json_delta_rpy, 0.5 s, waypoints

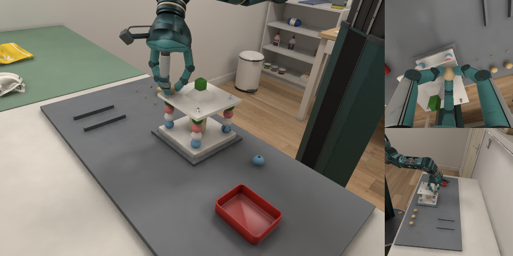R 475 252 155, 0 -1 -100, -13 -99 1, 20, tips 0 -18 151, 16 9 152, -15 9 152. Base. Camera 426 835 429, -1 -83 -56, -100 -2 5

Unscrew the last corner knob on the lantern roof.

{"arm": {"position": {"x": 0.4, "y": -0.1, "z": 1.1}, "rotation": {"roll": 0.4, "pitch": 0.3, "yaw": 62.3}, "grip": 0.03, "thumb": {"thumb_x": 0.0, "thumb_y": 7.6, "thumb_z": -3.4}, "index": {"index_x": -10.5, "index_y": -6.0, "index_z": -5.5}, "middle": {"middle_x": 10.6, "middle_y": -6.1, "middle_z": -5.5}}, "base": {"forward": 0.1, "left": 0.0, "turn_left": 0.0}}
